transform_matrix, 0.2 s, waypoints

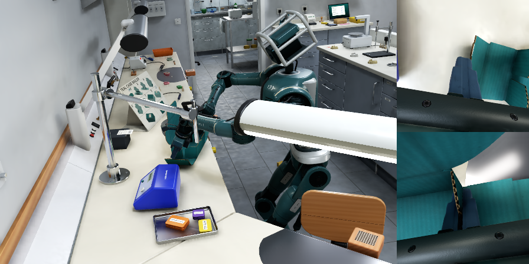R 555 -102 898, 63 -8 -77, -12 -99 0, 2. L 575 219 963, 42 -16 -89, -17 -98 10, 0. Base. Camera 300 1735 1715, 9 -92 -39, -99 -6 -8
right matrix: 0.769 -0.123 0.628 0.555 -0.098 -0.992 -0.075 -0.102 0.632 -0.004 -0.775 0.898; gripper: 0.002
left matrix: 0.891 -0.171 0.421 0.575 -0.110 -0.980 -0.163 0.219 0.441 0.099 -0.892 0.963; gripper: 0.000
base: 0.000 0.000 0.000

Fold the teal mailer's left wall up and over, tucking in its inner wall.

right matrix: 0.769 -0.124 0.628 0.554 -0.098 -0.992 -0.075 -0.102 0.632 -0.004 -0.775 0.892; gripper: 0.000
left matrix: 0.892 -0.170 0.418 0.578 -0.102 -0.978 -0.181 0.230 0.439 0.118 -0.890 0.936
